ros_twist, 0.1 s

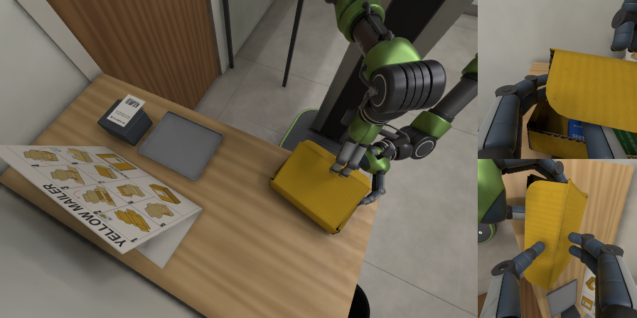R 490 20 160, 43 3 -90, 90 9 43, 36, tips 0 -28 147, 12 25 147, -12 25 147. L 521 94 96, 100 -3 -6, -3 -100 0, 0, tips 0 -1 144, 12 -18 145, -12 -18 146. Base. Camera 789 -58 670, -32 -25 -91, -53 85 -5

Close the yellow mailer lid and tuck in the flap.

right_twist: {linear: {x: 0.000, y: 0.000, z: 0.000}, angular: {x: 0.00, y: 0.00, z: 0.00}}
right_gripper: {position: 0.039}
right_thumb: {thumb_x: 0.000, thumb_y: 0.000, thumb_z: 0.000}
right_index: {index_x: 0.000, index_y: 0.000, index_z: 0.000}
right_middle: {middle_x: 0.000, middle_y: 0.000, middle_z: 0.000}
left_twist: {linear: {x: 0.000, y: 0.000, z: 0.000}, angular: {x: 0.00, y: 0.00, z: 0.00}}
left_gripper: {position: 0.005}
left_thumb: {thumb_x: 0.000, thumb_y: 0.017, thumb_z: 0.001}
left_index: {index_x: 0.000, index_y: -0.013, index_z: 0.001}
left_middle: {middle_x: 0.000, middle_y: -0.014, middle_z: 0.001}
cmd_vel: {linear: {x: 0.000, y: 0.000}, angular: {z: 0.00}}
